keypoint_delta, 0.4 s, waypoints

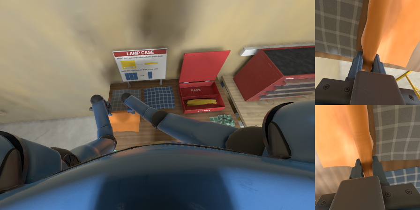R -211 839 369, 0 100 0, -9 0 100, 24. L -407 839 352, 0 100 0, 9 0 -100, 24. Base. Head -6 63. Camera 916, 0 89 46, 100 0 0

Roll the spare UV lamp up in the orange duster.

R500501500499500508499499492 L499500501501501508502501492 B500499500
